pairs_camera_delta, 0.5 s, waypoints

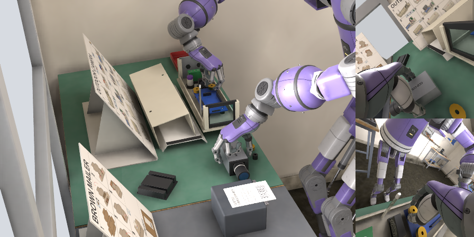R 116 -115 1903, 6 85 53, 81 27 -52, 20, tips 16 28 125, 24 63 125, 6 64 126, -10 43 56. L 163 107 1628, 7 85 52, 98 -17 15, 71, tips 15 -4 125, 24 -89 126, 6 -90 125, -10 -40 66. Base. Camera 959, -6 -85 -53

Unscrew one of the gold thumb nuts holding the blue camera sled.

R: position x=+0 y=+0 z=+1 rotation rx=+3.0 ry=+33.3 rz=+21.5 grip=+11 thumb thumb_x=-1 thumb_y=-5 thumb_z=+0 index index_x=+0 index_y=+6 index_z=+0 middle middle_x=+0 middle_y=+6 middle_z=+0 ring ring_x=+0 ring_y=-2 ring_z=+5 | L: position x=+0 y=+0 z=+0 rotation rx=+0.7 ry=-0.2 rz=-0.1 grip=-1 thumb thumb_x=+0 thumb_y=+0 thumb_z=+0 index index_x=+0 index_y=+0 index_z=+0 middle middle_x=+0 middle_y=-1 middle_z=+0 ring ring_x=+0 ring_y=+0 ring_z=+0 | base forward=+0 left=+0 turn_left=+0.0
